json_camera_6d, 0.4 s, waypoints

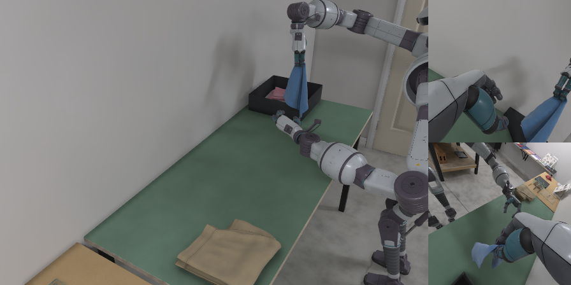R 437 -409 1935, 13 66 74, -20 75 -63, 0, tips 23 51 154, 32 65 155, 8 62 155. L 354 -122 1799, 25 -35 91, 94 33 -13, 45, tips 21 -26 153, 30 -90 154, 6 -91 154. Base. Camera 1905, -2 -85 -52
{"right": {"position": [0.437, -0.409, 1.935], "rotation": [0.970, 0.069, -0.233, -0.205, 0.747, -0.632], "gripper": 0.000, "thumb": [0.023, 0.051, 0.154], "index": [0.032, 0.065, 0.155], "middle": [0.008, 0.062, 0.155]}, "left": {"position": [0.354, -0.122, 1.799], "rotation": [0.252, -0.880, -0.404, 0.936, 0.327, -0.130], "gripper": 0.045, "thumb": [0.021, -0.026, 0.153], "index": [0.030, -0.090, 0.154], "middle": [0.006, -0.091, 0.154]}, "base": [0.000, 0.000, 0.000]}

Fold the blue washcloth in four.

{"right": {"position": [0.440, -0.406, 1.932], "rotation": [1.000, -0.028, -0.012, 0.016, 0.819, -0.574], "gripper": 0.000, "thumb": [0.026, 0.090, 0.135], "index": [0.028, 0.040, 0.143], "middle": [0.007, 0.048, 0.147]}, "left": {"position": [0.364, -0.118, 1.808], "rotation": [0.155, -0.880, -0.449, 0.966, 0.229, -0.116], "gripper": 0.044, "thumb": [0.021, -0.025, 0.153], "index": [0.030, -0.090, 0.154], "middle": [0.006, -0.091, 0.154]}, "base": [0.000, 0.000, 0.000]}
